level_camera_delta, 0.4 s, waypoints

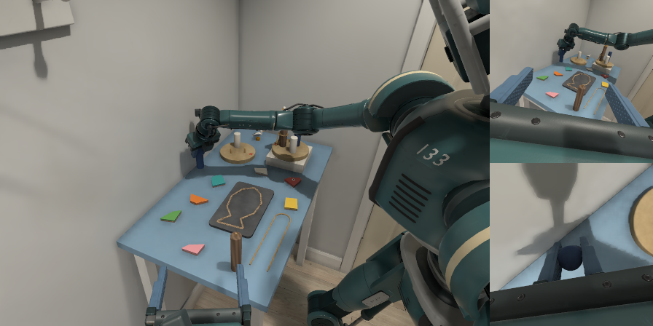R -165 586 936, -30 87 40, 79 -1 62, 26. L -61 410 290, -8 7 99, 100 5 8, 110. Base. Camera 673, 1 56 83, 100 -2 0

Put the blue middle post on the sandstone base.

R537475529501525500474 L500501500 B500500500
